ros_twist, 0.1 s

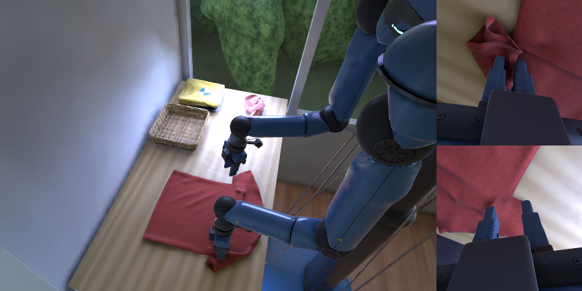R 389 -76 120, 8 7 -99, 68 -73 0, 33. L 334 214 23, -5 24 -97, 19 -95 -24, 15. Base. Camera 256 602 1036, 18 -64 -75, -95 -30 3

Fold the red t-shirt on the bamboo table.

right_twist: {linear: {x: 0.000, y: 0.000, z: 0.000}, angular: {x: 0.00, y: 0.00, z: 0.00}}
right_gripper: {position: 0.033}
left_twist: {linear: {x: -0.006, y: -0.007, z: -0.003}, angular: {x: 0.00, y: 0.00, z: 0.00}}
left_gripper: {position: 0.010}
cmd_vel: {linear: {x: 0.000, y: 0.000}, angular: {z: 0.00}}
